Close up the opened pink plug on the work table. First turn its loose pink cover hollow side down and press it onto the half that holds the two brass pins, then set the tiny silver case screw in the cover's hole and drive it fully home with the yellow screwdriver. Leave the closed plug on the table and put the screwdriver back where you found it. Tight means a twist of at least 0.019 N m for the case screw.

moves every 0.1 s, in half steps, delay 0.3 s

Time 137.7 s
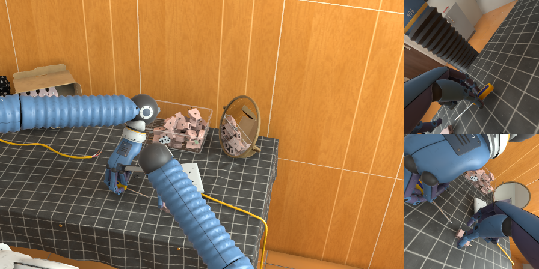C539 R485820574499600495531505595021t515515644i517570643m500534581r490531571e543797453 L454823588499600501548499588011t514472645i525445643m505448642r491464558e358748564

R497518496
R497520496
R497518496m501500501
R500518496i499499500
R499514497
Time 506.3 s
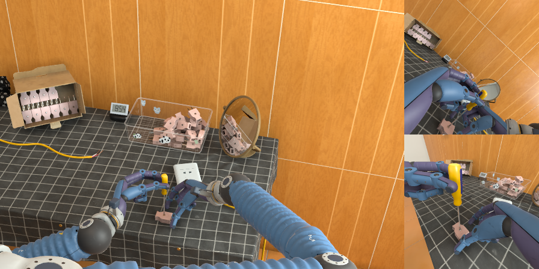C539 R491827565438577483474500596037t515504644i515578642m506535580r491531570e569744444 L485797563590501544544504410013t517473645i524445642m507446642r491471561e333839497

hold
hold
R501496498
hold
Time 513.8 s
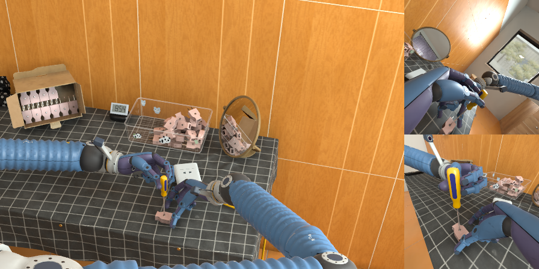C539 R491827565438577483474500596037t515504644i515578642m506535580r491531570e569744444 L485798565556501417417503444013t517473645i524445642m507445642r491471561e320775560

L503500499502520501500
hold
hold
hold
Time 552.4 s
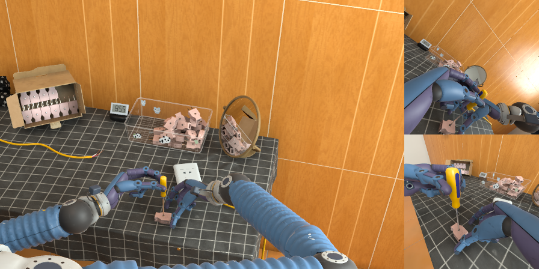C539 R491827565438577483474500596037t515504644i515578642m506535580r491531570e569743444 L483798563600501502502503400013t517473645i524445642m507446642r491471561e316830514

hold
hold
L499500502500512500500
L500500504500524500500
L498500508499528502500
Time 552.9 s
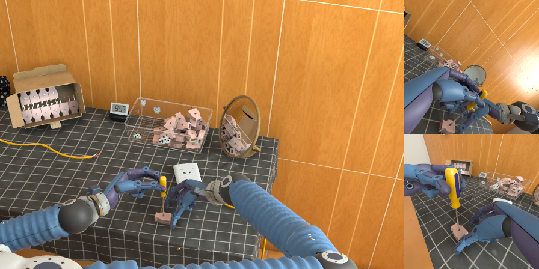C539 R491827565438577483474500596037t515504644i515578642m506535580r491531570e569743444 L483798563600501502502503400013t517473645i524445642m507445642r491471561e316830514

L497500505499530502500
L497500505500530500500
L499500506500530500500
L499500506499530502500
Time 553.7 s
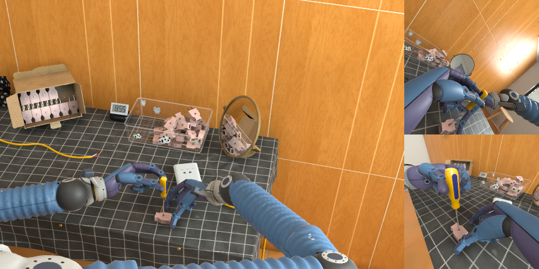C539 R491827565438577483474500596037t515504644i515578642m506535580r491531570e569743444 L484798563595501469469503405013t517473645i524445642m507445642r491471561e307811534

hold
hold
hold
L500500500500512500500
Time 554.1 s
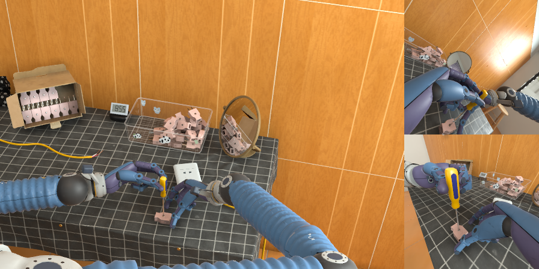C539 R491827565438577483474500596037t515504644i515578642m506535580r491531570e569743444 L484798564592501461461503408013t517473645i524445642m507445642r491471561e306806539

L501500503500522500500
L501500507500528500500
L502500505500528500500
L502500505499528502500
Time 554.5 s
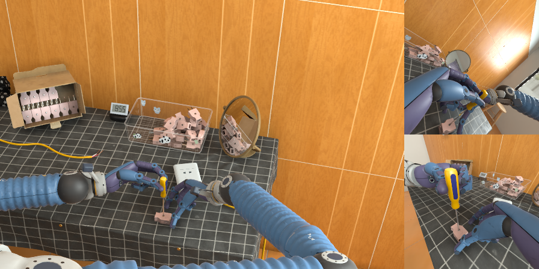C539 R491827565438577483474500596037t515504644i515578642m506535580r491531570e569743444 L484798563590501456456504410013t517473645i524445642m507445642r491471561e306804541

L502500505501528503500
L502500505502528501500
L501500503500526500500
L499500502499518502500
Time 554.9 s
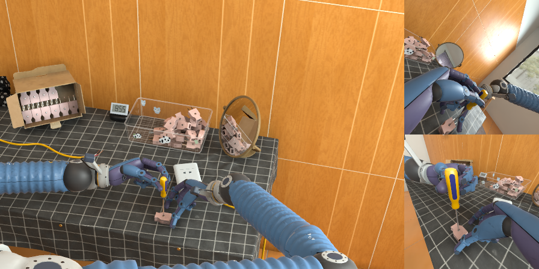C539 R491827565438577483474500596037t515504644i515578642m506535580r491531570e569743444 L484798564580501440440503420013t517473645i524445642m507445642r491471561e309791550

hold
hold
hold
hold
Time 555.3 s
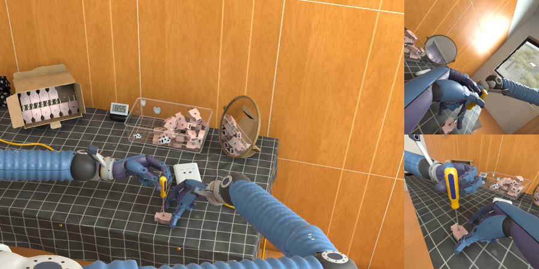C539 R491827565438577483474500596037t515504644i515578642m506535580r491531570e569743444 L484798564570501428428503430013t517473645i524445642m507445642r491471561e313782556

L500500500502512501500
L504500502502522501500
L505500504500528500500
L503500504499528502500
L504500502502528501500
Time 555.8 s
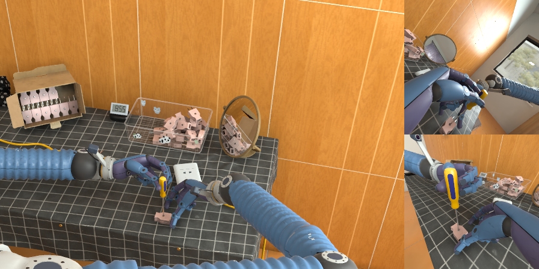C539 R491827565438577483474500596037t515504644i515578642m506535580r491531570e570743444 L484798564567501426426503433013t517473645i524445642m507445642r491471561e314780558

L504500502502528501500
L504500500500528500500
L504500502499526502500
L502500501501518503500
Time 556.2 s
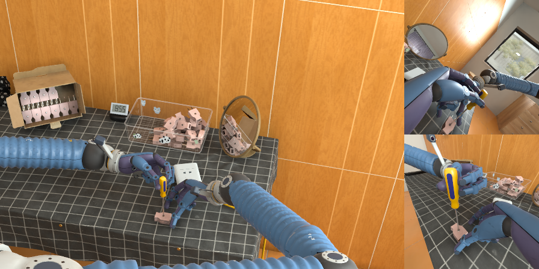C539 R491827565438577483474500596037t515504644i515578642m506535580r491531570e569743444 L484798565554501416416503446013t517473645i524445642m507445642r491471561e323773561

hold
hold
hold
L497500496500500500500
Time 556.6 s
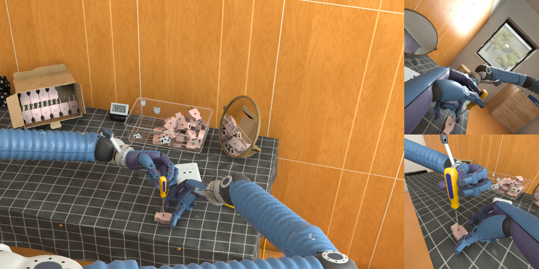C539 R491827565438577483474500596037t515504644i515578642m506535580r491531570e569743444 L485798565536501407407503464013t517473645i524445642m507445642r491471561e333768563

L497500496500498500500
L495500496500488500500
L493500497500478500500
L491498496500472500500
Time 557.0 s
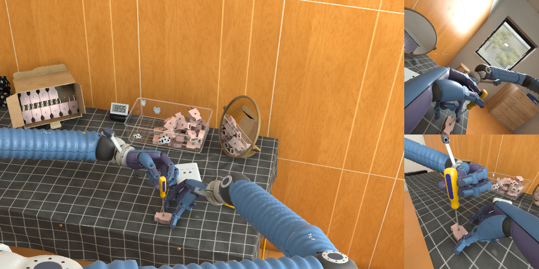C539 R491827565438577483474500596037t515504644i515578642m506535580r491531570e570743444 L485798565536501407407503464013t517473645i524445642m507445642r491471561e334768563

L492498494500472500500
L496498494500482500500
L502496496
L504494497
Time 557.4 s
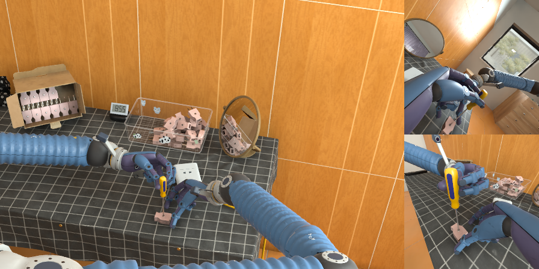C539 R491827565438577483474500596037t515504644i515578642m506535580r491531570e570743444 L485798565550501413413503450013t517473645i524445642m507445642r491471561e326771562

L501490498
L498486499
L496486498500496500500
L494490495500478500500
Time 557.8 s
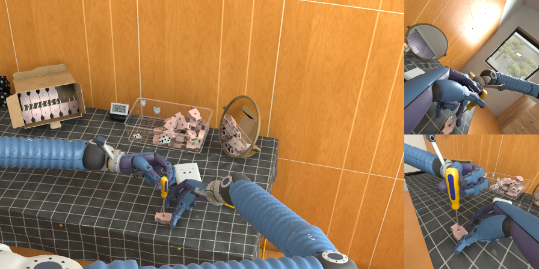C539 R491827565438577483474500596037t515504644i515578642m506535580r491531570e570743444 L485798564555501416416503446013t517473645i524445642m507446642r491471561e322773561

L489494490501458498500
L486498487501446498500
L486496487500442500500
R498496499 L489498486500442500500
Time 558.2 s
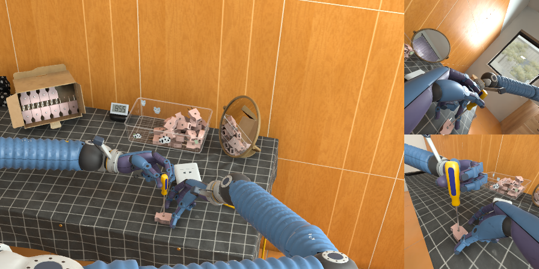C539 R491827565438577483474500596037t515504644i515578642m506535580r491531570e570743444 L485796564563501422422503437013t517473645i524445642m507446642r491471561e319774561

L490498484500444500500
L492500483498444499500e511640388
L494496484499440497500e533636378
L495496482502434496500e559638360
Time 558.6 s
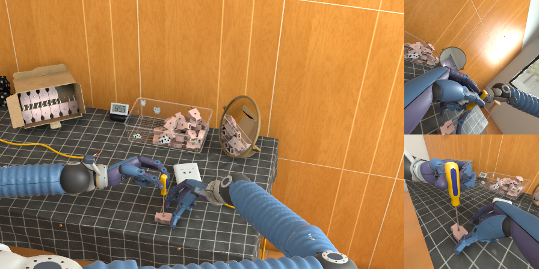C539 R491827565438577483474500596037t515504644i515578642m506535580r491531570e570743444 L484796563588502453453503412013t517473645i524445642m507446642r491471561e307794548

L498496481502428496500e588636340
L500496480499422497500e616622327
L502498481499424497500e622588352
L504496482499434497500e615554386
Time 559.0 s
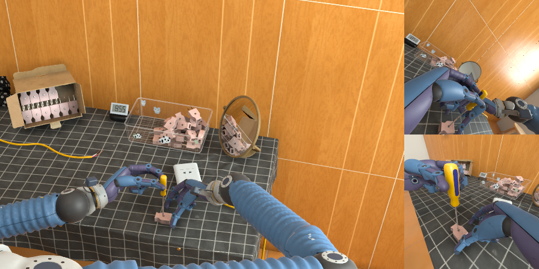C539 R491827565438577483474500596037t515504644i515578642m506535580r491531570e570743444 L484796563599502489489504401013t517473645i524445642m507446642r491471561e311821524

L503496488502452496500e588530424
L501498494501476498500
L499500497
R497494501 L498500499
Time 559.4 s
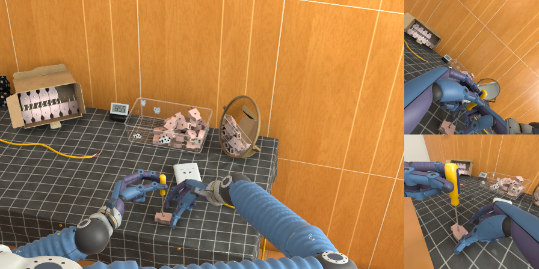C539 R491827565438577483474500596037t515504644i515578642m506535580r491531570e569743444 L483796562590502543543503410013t517473645i524445642m507446642r491471561e332840496

hold
R498496499 L501498498
hold
hold
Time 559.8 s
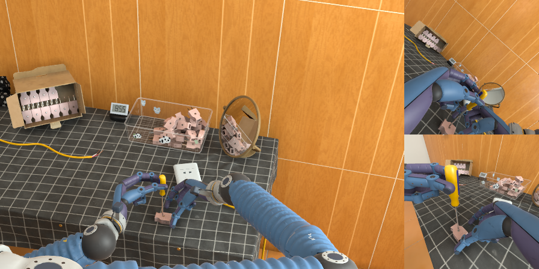C539 R491827565438577483474500596037t515504644i515578642m506535580r491531570e569743444 L483797562588501548548503412013t517473645i524445642m507446642r491471561e338842491

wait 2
L499496497
L500494496
hold
L497496496
hold
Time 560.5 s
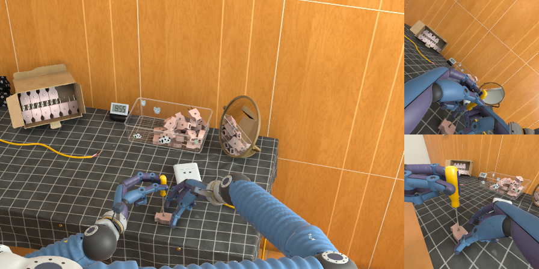C539 R491827565438577483474500596037t515504644i515578642m506535580r491531570e569744444 L484797562588501548548503412013t517473645i524445642m507446642r491471561e338842491

L498498499
hold
hold
hold
hold
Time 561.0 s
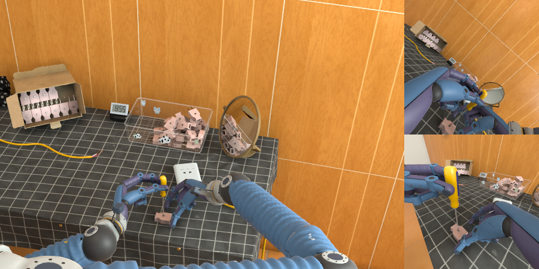C539 R491827565438577483474500596037t515504644i515578642m506535580r491531570e569744444 L484797562588501548548503412013t517473645i524445642m507446642r491471561e338842490

L500496500
hold
L498498499
hold
L498500499
L498500499
L498500499
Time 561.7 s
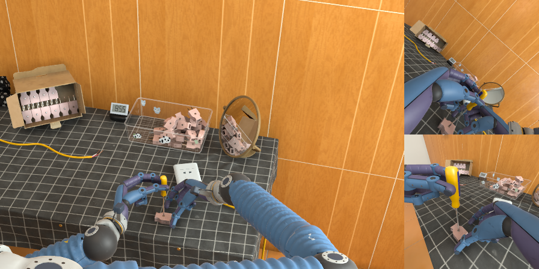C539 R491827565438577483474500596037t515504644i515578642m506535580r491531570e569744444 L484797562588501548548503412013t517473645i524445642m507446642r491471561e338842490

hold
hold
hold
hold
hold
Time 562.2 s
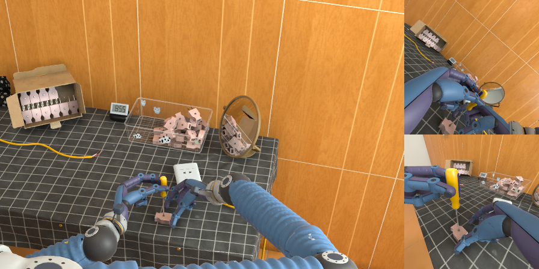C539 R491827565438577483474500596037t515504644i515578642m506535580r491531570e569744444 L484798562588501548548503412013t517473645i524445642m507446642r491471561e338842490

L497500501500510500500
L496502503500520500500
L493502506500526500500e452482546
L493500506500528500500e449478553
L495500506500528500500e450476554
L496500505500528500500
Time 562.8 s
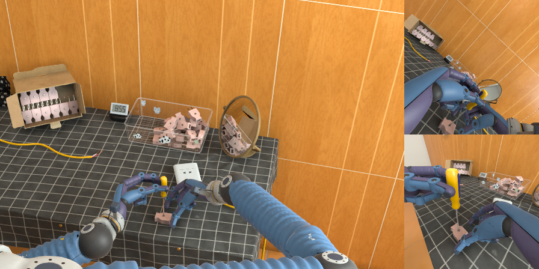C539 R491827565438577483474500596037t515504644i515578642m506535580r491531570e569744444 L484798562592501540540503409013t518473645i524445642m507445642r491471561e335841493

L495500506499528502500
L497500507499528502500
L497500507500528500500
L497500505500526500500
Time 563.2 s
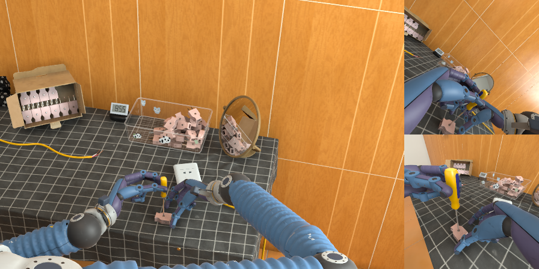C539 R491827565438577483474500596037t515504644i515578642m506535580r491531570e569744444 L484798562598501522522504402013t517473645i524445642m507445642r491471561e325837503

L496500503500518500500e480480528
hold
R499496497
hold
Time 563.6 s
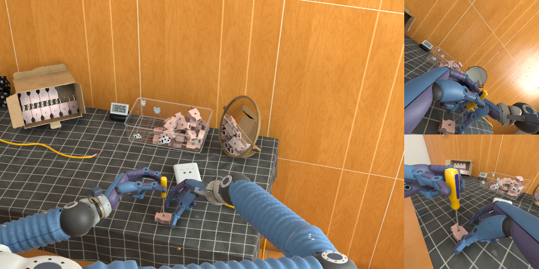C539 R491827565438577483474500596037t515504644i515578642m506535580r491531570e569744444 L484798562600501504504504400013t517473645i524445642m507446642r491471561e317830513

hold
L497500501
hold
L497500501499506502500
L498500504499518502500
L499500506500526500500
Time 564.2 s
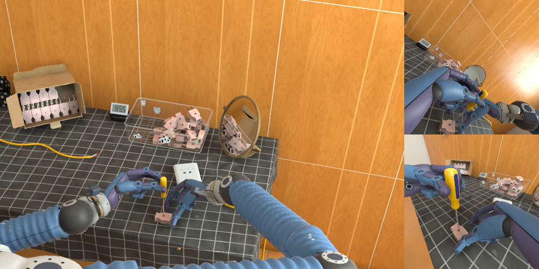C539 R491827565438577483474500596037t515504644i515578642m506535580r491531570e569744444 L484798562600501502502504400013t517473645i524445642m507445642r491471561e316829514

L498500508500528500500
R498496499 L497500507499530502500
L497500507499530502500
L498500508499530502500
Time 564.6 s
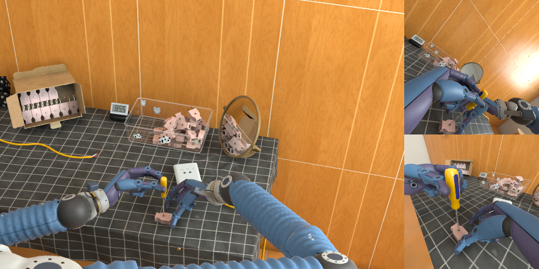C539 R491827565438577483474500596037t515504644i515578642m506535580r491531570e569744444 L484798562600501491491504400013t517473645i524445642m507445642r491471561e312825521

L499500506500530500500
L497500505500524500500
hold
hold
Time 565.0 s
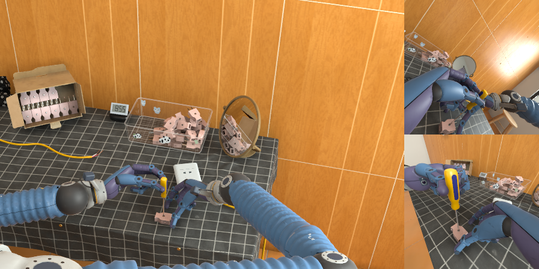C539 R491827565438577483474500596037t515504644i515578642m506535580r491531570e569744444 L484798563596501471471503404013t517473645i524445642m507445642r491471561e308813533

hold
L498500499
hold
hold
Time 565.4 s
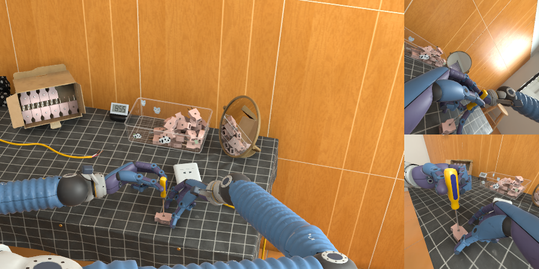C539 R491827565438577483474500596037t515504644i515578642m506535580r491531570e569744444 L484798563592501461461504408013t517473645i524445642m507445642r491471561e306806539

L499500502499512502500
L500500504499522502500
L501500507500528500500
L502500505500528500500
L501500507500528500500
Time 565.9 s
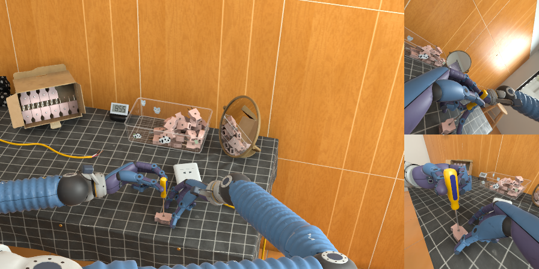C539 R491827565438577483474500596037t515504644i515578642m506535580r491531570e569744444 L484798563591501458458503409013t517473645i524445642m507445642r491471561e307804541

L501500507501528503500
L502500505501528503500
L500500504501526503500
L499500502500518500500
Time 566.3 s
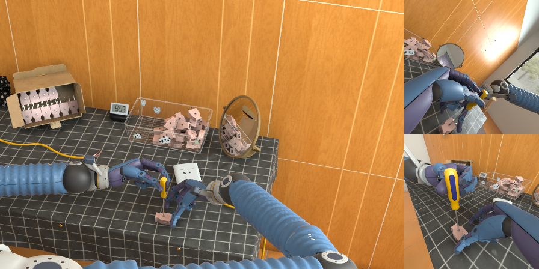C539 R491827565438577483474500596037t515504644i515578642m506535580r491531570e569744444 L484798563581501442442504419013t517473645i524445642m507445642r491471561e309792550

L497500501
hold
hold
hold
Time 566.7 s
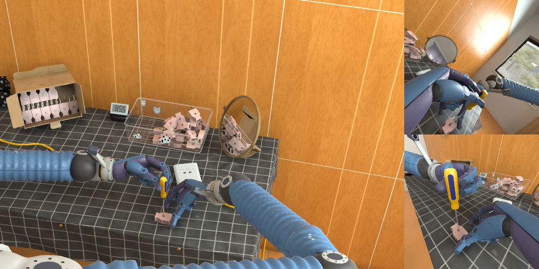C539 R491827565438577483474500596037t515504644i515578642m506535580r491531570e569743444 L484798564570501429429503430013t517473645i524445642m507445642r491471561e313782556

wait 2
L500500500499512502500
L504500502499522502500
L505500504502528501500
L503500504502528501500
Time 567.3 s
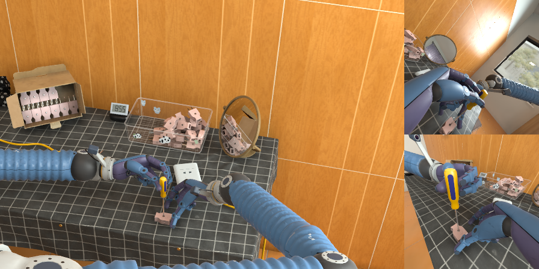C539 R491827565438577483474500596037t515504644i515578642m506535580r491531570e569743444 L484798564570501428428503430013t517473645i524445642m507445642r491471561e313782557

L503500504500528500500
L503500504499528502500
L504500502501528503500
L504498502502526501500
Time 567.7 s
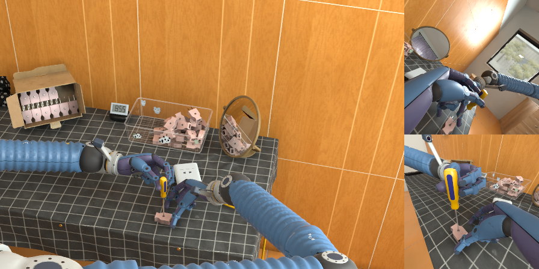C539 R491827565438577483474500596037t515504644i515578642m506535580r491531570e569743444 L485798564556501417417503444013t517473645i524445642m507445642r491471561e321775560

L500500500500518500500
L498500499
hold
L496500498502500501500
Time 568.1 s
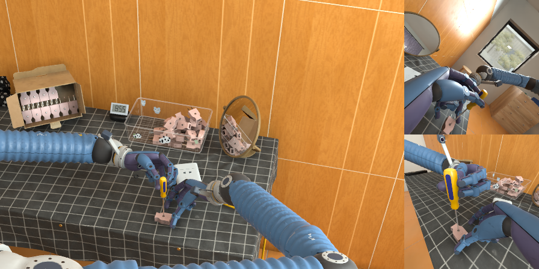C539 R491827565438577483474500596037t515504644i515578642m506535580r491531570e569743444 L485798564539501408408503461013t517473645i524445642m507445642r491471561e332769562

R498496499
hold
hold
L495500497500488500500
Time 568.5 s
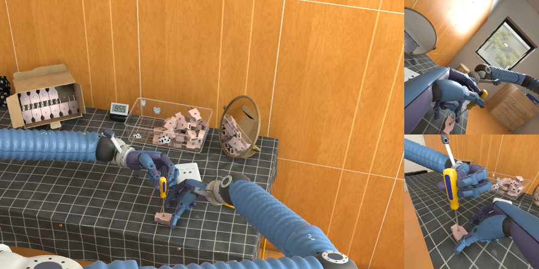C539 R491827565438577483474500596037t515504644i515578642m506535580r491531570e570743444 L485798564536501407407503464013t517473645i524445642m507445642r491471561e334769562

L493500497500476500500
L489498495500470500500
L492498494500472500500
L497498496500482500500
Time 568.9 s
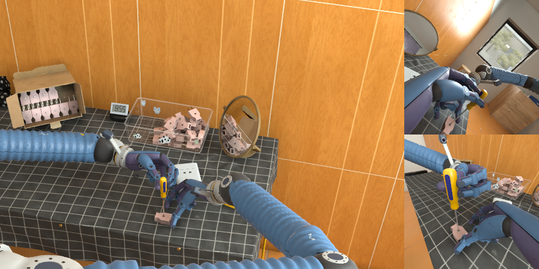C539 R491827565438577483474500596037t515504644i515578642m506535580r491531570e569743444 L485798564541501409409503459013t517473645i524445642m507445642r491471561e332769562

L501496498500492500500
L501494498
L498490499
L498486499
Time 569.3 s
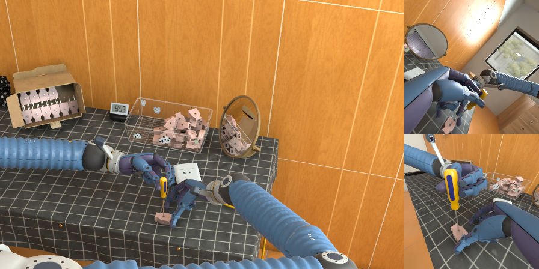C539 R491827565438577483474500596037t515504644i515578642m506535580r491531570e570743444 L485798564555501416416503445013t517473645i524445642m507446642r491471561e322774561

L499486497500496500500
L494490495500478500500
L489494490500458500500
L485496489500446500500
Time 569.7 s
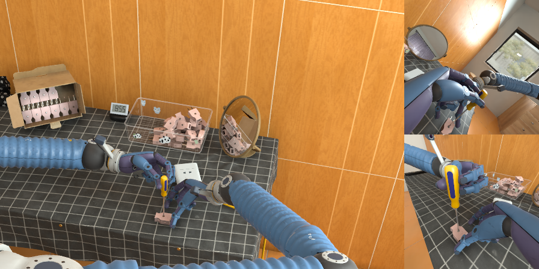C539 R491827565438577483474500596037t515504644i515578642m506535580r491531570e570743444 L485797564555501417417503445013t517473645i524445642m507446642r491471561e322773561

L487496485501444498500
L490498484501444498500
L492500485498444499500
L493498486498444499500e512636391
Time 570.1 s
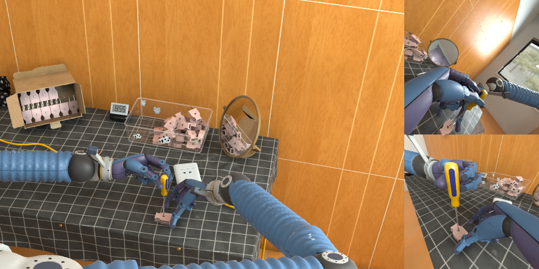C539 R491827565438577483474500596037t515504644i515578642m506535580r491531570e570743444 L485796564578502437437503422013t517473645i524445642m507446642r491471561e311782556

L494496484501438498500e531630382
L495494482502432496500e557632365
L499496479500428496500e586634346
L500498480499424497500e616622333
